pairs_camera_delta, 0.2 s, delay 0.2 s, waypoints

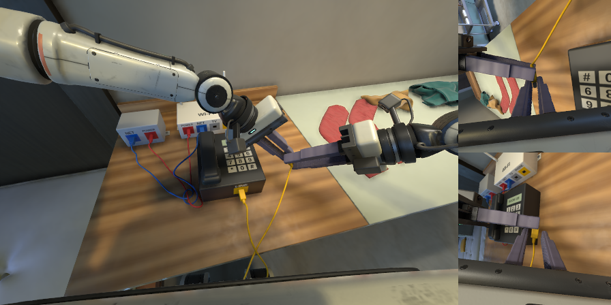R 163 23 403, -70 20 69, 70 42 58, 29. L 152 2 422, 70 42 57, -71 49 51, 12. Base. Head -4 50. Camera 424, 0 -64 -77

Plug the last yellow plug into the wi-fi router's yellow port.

R: position x=-2 y=+1 z=+2 rotation rx=+0.0 ry=+0.0 rz=+0.1 grip=-29 | L: position x=+1 y=+0 z=+0 grip=-12
